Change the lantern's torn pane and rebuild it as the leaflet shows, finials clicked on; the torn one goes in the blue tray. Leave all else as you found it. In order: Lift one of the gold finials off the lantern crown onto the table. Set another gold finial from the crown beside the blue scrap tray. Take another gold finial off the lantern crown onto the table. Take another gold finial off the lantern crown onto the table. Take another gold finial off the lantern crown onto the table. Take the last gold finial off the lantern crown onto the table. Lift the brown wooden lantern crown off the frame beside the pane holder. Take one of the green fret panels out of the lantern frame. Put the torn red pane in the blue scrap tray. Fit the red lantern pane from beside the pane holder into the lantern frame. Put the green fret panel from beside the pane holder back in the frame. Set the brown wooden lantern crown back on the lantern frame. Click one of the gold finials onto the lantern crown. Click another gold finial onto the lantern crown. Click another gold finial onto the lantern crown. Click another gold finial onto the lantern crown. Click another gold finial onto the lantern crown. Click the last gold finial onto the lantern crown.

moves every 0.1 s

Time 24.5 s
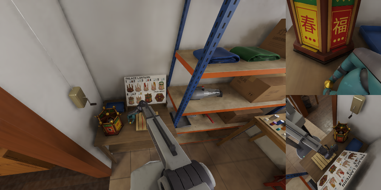C544 R467715374491584447404507526000t516533622i516558622m507532572r492529565l483531557e506664375

R500500500t500503499i500498499r500500499l500500501
Rt500499500i500499500r500501500l499500500
R501499501i500501500r499500500l501500500
R501499501t500499500r500499500l501500500
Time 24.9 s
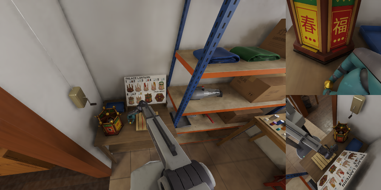C544 R467715374491584447404507526000t515532622i516559622m507532572r492530565l482531557e505663374

Ri500501500r500499500
R500499500t500499500i500501500
R501497500t500495500i499504501m500500501l500500501
R501495501t500492500i499509501m500501507r500500503l500500502
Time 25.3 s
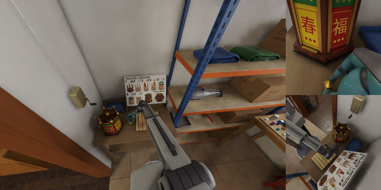C544 R467714374491584447404507526002t515530622i516561622m507532572r492529565l483531557e505663374

R501489501t500494500m500500507l500501509
R501483502t500498500m500503510r499502509l500500506
R503481510t500501500l500500506
R505484519m499503506r499502506l500501506
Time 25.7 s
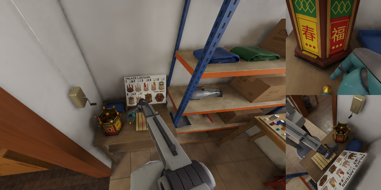C544 R467709375491584447404507526012t515525622i515569623m507534581r492530572l482531564e506658376

R505494519m499501504l500501506
R503503514r500501502l500501504
R502505507r500500501
R501502502l500501502
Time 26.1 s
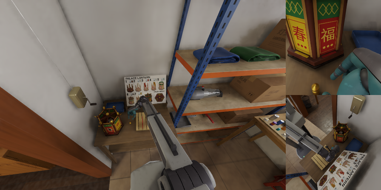C544 R468707382491584447404507526012t515526622i515569623m506536586r491532578l482532569e507657381

Rm500501500
hold
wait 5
Rt500499500i500502500m500500501
Rt499492501i501510500m500505508
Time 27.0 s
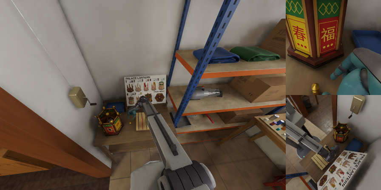C544 R468707382491584447404507526013t515525622i515571623m506537587r491532578l482532570e507658381

Rt499479502i503521499m499520526
Rt500473501i506525498m499549535
Rt501475499i507523496m501559526
Rt500483498i506515497m502541511
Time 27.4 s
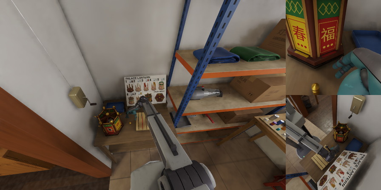C544 R468707382491584447404507526074t515499624i521596621m505581623r491532578l482532570e507658381

Rm501524500
Rt500496499
Rm500506499
R501493500501499500500t500503500i500497501m500496500
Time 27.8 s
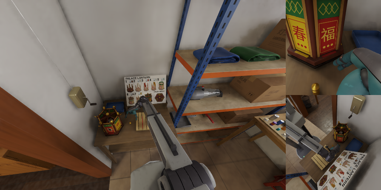C544 R468707382491584447404507526093t515491622i524604619m506604623r491532578l482532570e507658381

R500482499503498500500t500507500i500493502m500492500
R500470499505497500500t500509500i500491503m500489500
R501460499506496500500t500510500i500491503m500489500
R501454499507496501500t500511500i500492502m500489500
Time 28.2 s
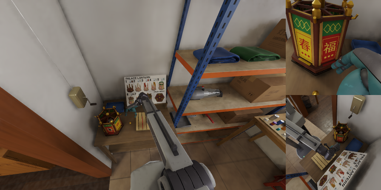C544 R469693381494588453403505522076t515501622i524593622m506591623r491532578l482532570e506646379

R500452500507495501500t500511500i500491501m500489500
R499452500507495500500t500510500i500490501m500489500
R497453500507495500500t500507500i500490500m500489500
R492453499507495501500t500506500i500490500m500489500
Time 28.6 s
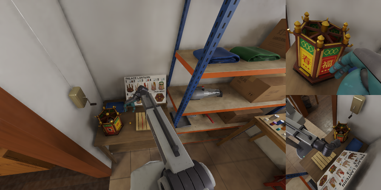C544 R467673381497593463401503515051t515513622i524581623m506577623r491532578l482532570e505628375

R485456500507495501500t500506500i500490500m500494500
R476462500507495500500t500506500i500490500m500494500
R468469501507495500500t500507500i500495500
R461478502507495501500t500507500i500496500
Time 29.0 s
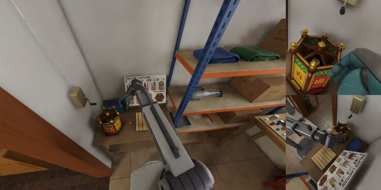C544 R456658382499597474400501508035t515521622i524571623m506570623r491532578l482532570e495613373

R457486502508496501500t500498500m500498500
R455492502508496501500t500503499i499495500m500496499r500499497l501500498
R454496501507495501500t500503500i500499500m500500499r500500499l500500501
R453499501507495501500t500504499i500499499m500500499l500500501
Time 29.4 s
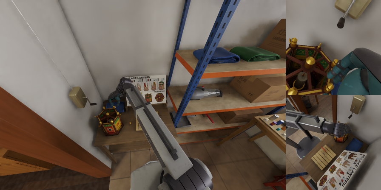C544 R436655383501599485400501501029t515524622i524567623m506568622r491531578l482532570e478608372

R453500502508496501500t500503500i500502500m500502500
R454501502508496501500
R457502501508495501500
R466506501507496501500
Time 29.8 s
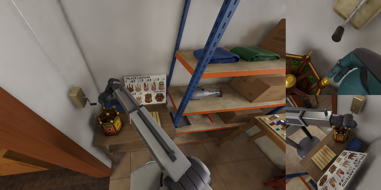C544 R417656383501600496400501494028t515526622i523569623m506569622r491532578l482532570e461607371

R480514501505497501500
R492515501503498501500
hold
hold
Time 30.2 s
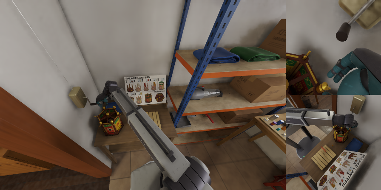C544 R413660383501600500400501492028t515526622i523569623m506569622r491532578l482532570e455611370

hold
R500509501t500503500i500495500m500498500
R499517502500500501500t500505500i500493499m500496500
R499516502i500493499
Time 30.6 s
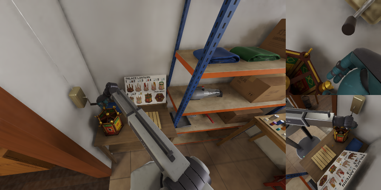C544 R413665384500600500400500492020t516529622i523564623m506566622r491532578l482532570e455614370

R500510501t499504500i500494499m500496500
R501505500t499504500i500497500m500496500
R501502501t500504500i500503500m500496500
Rt500504500m500496500
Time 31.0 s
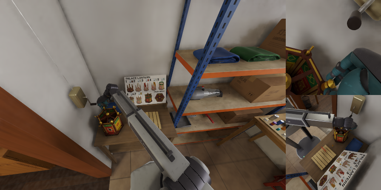C544 R412667384500600500400500492013t515533622i524562623m506562622r491532578l482532570e455617370

Rt500504500m500496500
Rt500499500m500496500
Rt500504498i500496499m500499499
Rt502516494i499489498m500495497r500499497l501500498
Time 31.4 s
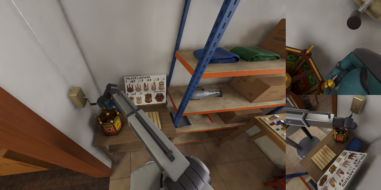C544 R412667384500600500400500492010t515535622i524562623m506558622r491532578l482532570e455617370

Rt503527488i498485496m499490495r500499496l502499496
Rt504529485i497485495m499489494r500499496
Rt504528485i497484495m500491496r500499496l502499496
Rt504528485i497483494m500495497r500499496l502499496
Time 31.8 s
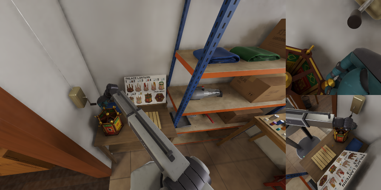C544 R413667384500600500400500492003t515539621i523561623m506552619r492530574l483531565e455617370

Ri498482494m500495498r500499496l501499496
R500497500r500499496l501499496
R500495500t504527486m500496499r500499496
R500491500t504526487i496484495m500497499r500499496l501500498
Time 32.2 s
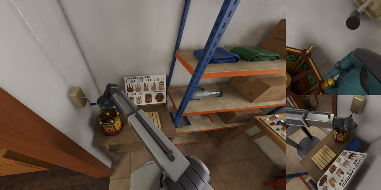C544 R413667384500600500400500492001t514540621i526560622m505551619r492529570l484529561e455616370

R500489500t504523488m500498499r500499496
R500486500t505521489i495484495m500499499r500499496l500501499
R501485500t505517492i496486496m500501500r500500496l500501499
R502489501t505515493i497487497m501502501l500501499
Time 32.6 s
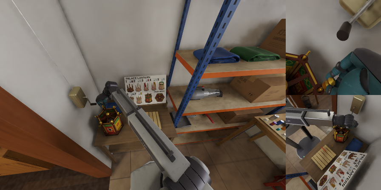C544 R412661384500600500400500492001t514541620i525563623m505551619r492528567l483530558e455612370

Rt504514494r500500497l500501499
Rr500500497
Rm500503502
R502498501500501500500t503511495i497489497m500505502
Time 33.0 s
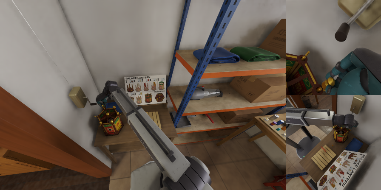C544 R413660384500600500400500492002t514540621i525562623m506551620r492528564l483531556e455611370

R510491504500503500500t503508497i497490498m500506503
R520483508500505500500
R533480513500506500500t504509496i497487496m501505502
R543483517500508500500i497487497m501503501
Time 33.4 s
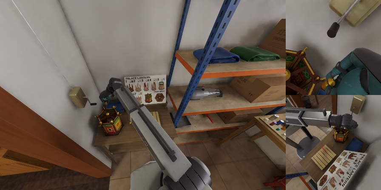C544 R423654388500600500400500499004t515539621i524562623m506554621r492528564l483531556e463606370

R548492520500509500500
R548504520500509500500t504512495m500500499
R539524516500509500500t504515494i498487497m500499500
R527540511500509499500t504517493i498487496m500499500
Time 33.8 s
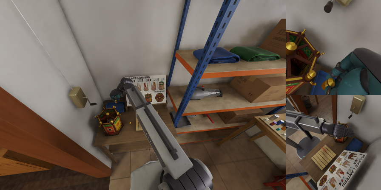C544 R440659395499600500401499513004t515538621i524561623m506554621r492528564l483531556e479608373

R516549507500509499500
R509552505500509499500i497486496
R505553502500509500500
R502553501500509500500
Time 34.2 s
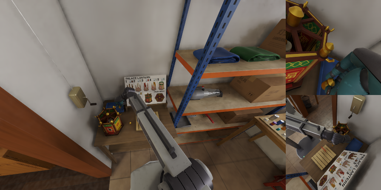C544 R444681396500600500403500526004t515539621i525561623m506554621r492528564l483531556e483626371

R501554501500509500500
R501553501501509500500
R501549500501509500500
R500542500500508500500
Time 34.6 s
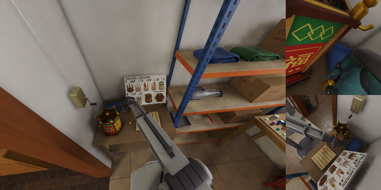C544 R444703396500600500408500539004t515539621i525561623m506554621r492528564l483531556e482645368

R500533500500505500500
R501526500500503500500
R501520500501502500500
R501514501
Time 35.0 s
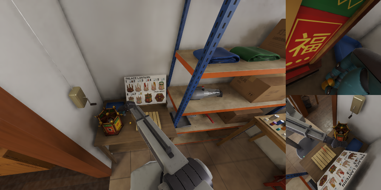C544 R444713396500600500410500543004t515539621i525561623m506554621r492528564l483531556e482655366

R500507501
hold
hold
Rt504512495i497489497
R501501501t501504499i499496499r500500499
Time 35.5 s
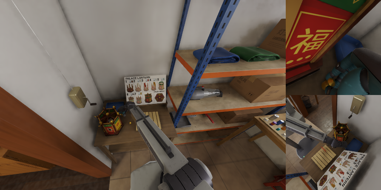C544 R443715396500600501410499543004t515539621i524561623m506554621r492528564l483531556e481657367

Rt500499500i500501500m500501500r500500501
R501500500r499500500
Rt500499500i500501500m500502500r500500499
Rm500502500r500500499
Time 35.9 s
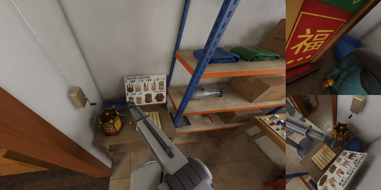C544 R444715396500600501410500543007t514537621i525563623m506554621r492528565l483531557e482657366

R501498501t500497499i500502500m500504500
R501494501t501492500i499506500m500510501r500500503l500500504
R501483501t501489500i499508500m500513501r500499505l500500505
R501472500501501501500t500492501i499504500m500509502r499501508l500501509
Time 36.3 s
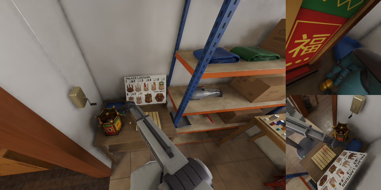C544 R444711396500600500410500543021t515530621i524569623m506564622r492528567l483531560e482654366

R501459500504503503500t500496501l500500505
R502451499505504504500i500499500m500501501
R502446499505504504500i500499500m500501500r500501503l500501502
R501446500504504504500r500501503l500501502
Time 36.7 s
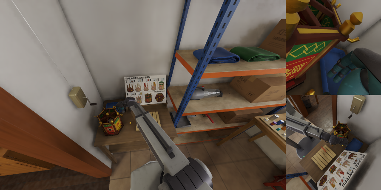C544 R444692396495600507412493547028t515526622i524570623m506569623r491529574l482531565e484639361

R500446500502504503500r500501503l500501502
R500446500501504502500r500501503l500501505
R498446498499504500500r500501502
R494450494497504498500
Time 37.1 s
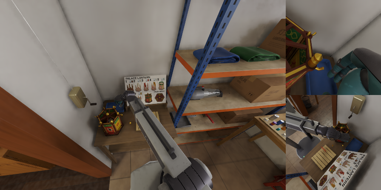C544 R443669395494599509415490552028t515526622i524569623m506569623r492531578l482532569e484621358

R485461485495504497500
R478477477494504497500
R480495480495503497500
R487508488496502497500
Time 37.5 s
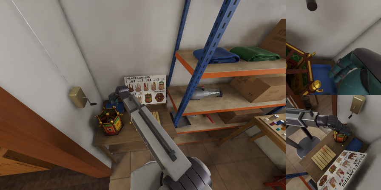C544 R436658387498600502418497557028t515526622i524569623m506569623r492531578l482532570e475610353

R495509495
hold
R501500501
hold
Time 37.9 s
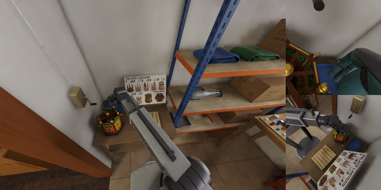C544 R434661386500600500418500558028t515526622i524569623m506569623r492531578l482532570e473612352

R501502501t500502500i500499500m500499500
R501509502t500506500i500496500m500495500
R500516502499500500500i500496500
R500516502t500505500i500495500m500495500
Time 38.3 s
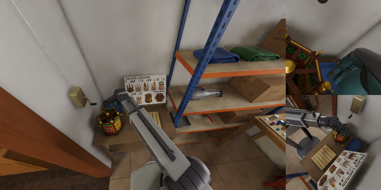C544 R434665386500600500418500558019t515531622i524566623m506565623r492531578l482532570e473614353

R501511501t500505500i500495500m500495500
R501505501t500505500i500495499m500495500
Ri500495499m500495500
Rt500499499m500495500
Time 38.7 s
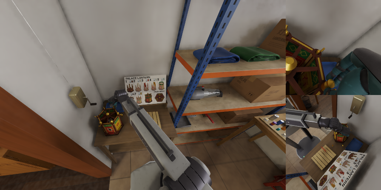C544 R434667386500600500418500558010t515534623i524561622m506559623r492531578l482532570e473617353

R501500501t501507497i499500500m500498499r500500499
Rt502519492i498494498m500494496r500499496l501499498
Rt503523490i498492497m500493495l501499496
Ri499490497m500493496r500499496l502499496
Rt504523489i498488497m499493497r500499496l502499496
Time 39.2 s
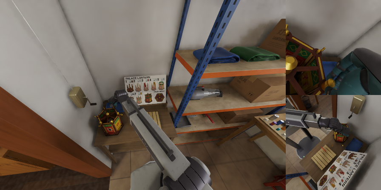C544 R434667386500600500418500558005t515537621i523561622m506554620r492530575l483531566e473617353

Rt504526487i498486496m499492496r500499496l501499496
Rt504527486r500499496l501499496
Rt504528486i498484495r500499496l501499496
Rm500494497r500499496l501500497
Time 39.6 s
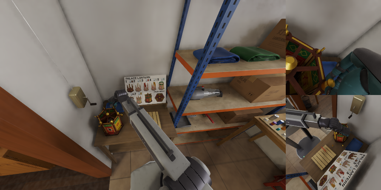C544 R434667386500600500418500558003t515538621i524560622m506552619r492529571l484530561e473617353

R500498501r500499496l500500498
R500495501t504526487i497485495m500495498r500499496l500501498
R500492501t503523489i497487496m499496499r500500496
R500489501t503520491i497489497m499498499l500501498
